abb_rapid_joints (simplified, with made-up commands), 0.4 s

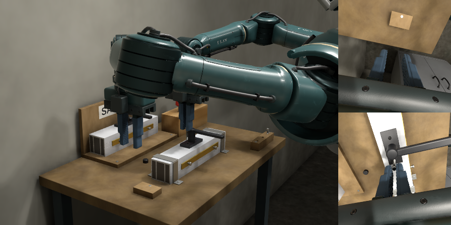R joints 101 10 -100 88 -78 83 -13, 440 23 120, 0 0 -100, -100 0 0, 8. L joints 116 56 -112 108 -76 85 -42, 435 266 151, -1 0 -100, -100 0 1, 28. Torso joints 369. Base. Camera -158 971 497, 54 -79 -29, -82 -57 0
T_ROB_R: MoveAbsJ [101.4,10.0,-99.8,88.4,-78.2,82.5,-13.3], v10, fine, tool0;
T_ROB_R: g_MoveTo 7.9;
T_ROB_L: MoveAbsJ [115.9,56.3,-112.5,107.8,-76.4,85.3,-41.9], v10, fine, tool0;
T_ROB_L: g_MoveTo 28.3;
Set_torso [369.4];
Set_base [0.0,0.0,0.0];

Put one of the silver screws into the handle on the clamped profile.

T_ROB_R: MoveAbsJ [101.2,10.1,-100.0,88.8,-78.6,82.2,-13.0], v10, fine, tool0;
T_ROB_R: g_MoveTo 0.0;
Set_base [-0.1,0.0,0.0];
